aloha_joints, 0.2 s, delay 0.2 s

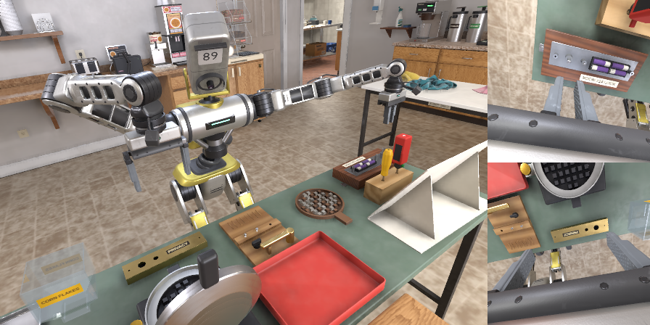R joints -19 132 37 100 -49 93 -148, 384 -295 335, 0 0 -100, 0 -100 0, 110. L joints 109 85 -88 60 81 -109 -26, 333 655 222, 1 0 -100, 0 -100 0, 18. Torso joints 309. Base. Camera 994 -418 671, -77 43 -47, 52 85 -8
[1.911, 1.480, -1.540, 1.053, 1.411, -1.896, -0.451, 0.16, -0.328, 2.311, 0.646, 1.744, -0.854, 1.622, -2.585, 1.00, 0.309, 0.000, 0.000, 0.000]

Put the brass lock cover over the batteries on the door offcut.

[2.238, 1.385, -1.768, 0.940, 1.384, -2.003, -0.497, 0.16, -0.328, 2.311, 0.646, 1.743, -0.853, 1.623, -2.585, 1.00, 0.309, 0.000, 0.000, 0.000]
